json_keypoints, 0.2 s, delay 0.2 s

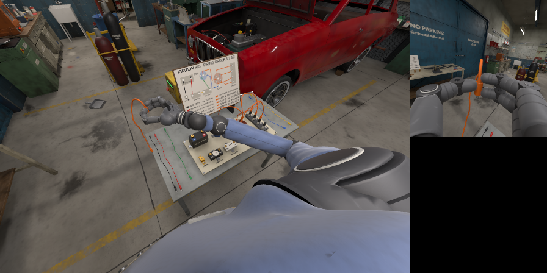R 689 6 1302, 71 70 -1, 70 -71 8, 5, tips 0 -14 157, 15 13 159, -15 15 160. Base. Camera 124 -36 1722, 55 -26 -79, -43 -90 0
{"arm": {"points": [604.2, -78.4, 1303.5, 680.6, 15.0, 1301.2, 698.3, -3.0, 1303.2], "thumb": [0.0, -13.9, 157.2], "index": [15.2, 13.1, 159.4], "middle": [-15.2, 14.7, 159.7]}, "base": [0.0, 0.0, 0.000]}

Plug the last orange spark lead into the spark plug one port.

{"arm": {"points": [603.9, -80.1, 1303.4, 682.1, 11.4, 1301.6, 696.2, -2.7, 1303.1], "thumb": [0.0, -0.7, 148.7], "index": [15.2, 1.2, 153.1], "middle": [-15.2, 0.9, 152.6]}, "base": [-12.8, -33.3, -0.006]}
